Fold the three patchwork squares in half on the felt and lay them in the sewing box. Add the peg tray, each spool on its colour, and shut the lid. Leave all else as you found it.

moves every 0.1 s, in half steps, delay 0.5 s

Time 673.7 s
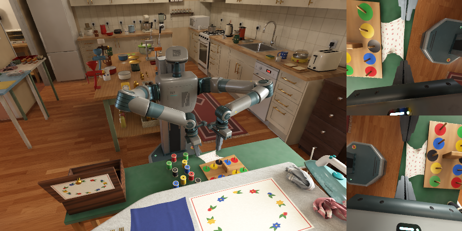C532 R533711460521598505527499404002e439614461 L567712473499600500448499585002e637630517

R496504505500500504500 L505498504500504500500
R497502507500500504500 L505498504500504500500
L505498504499504498500
R496502505500500504500 L505498504501504497500
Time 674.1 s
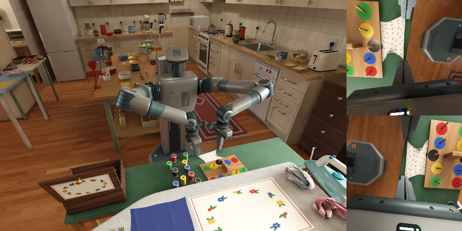C532 R533711460519598504527499404002e440613462 L567712473499600500450499586002e638630518

R496502505500500504500 L504498502
L504498502500504500500
R496502505500498504500
hold
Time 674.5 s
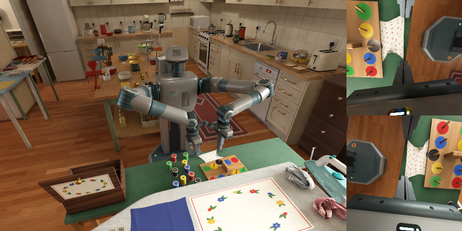C532 R533711461517598504527499404002e442612462 L568712473499600500451499587002e639631519

R496502505499500503500 L502498503500502500500
R495502503499500503500 Le497494499
hold
R497502502499500503500 L501496502500502500500
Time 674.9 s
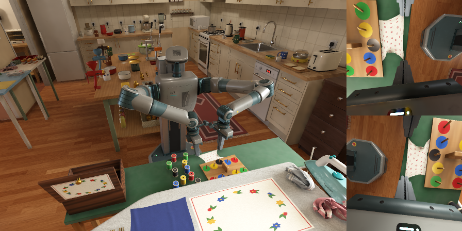C532 R532711461516599504527499404002e443612462 L569712473500600501453499588002e639630519

R497502502
L501498502
hold
hold
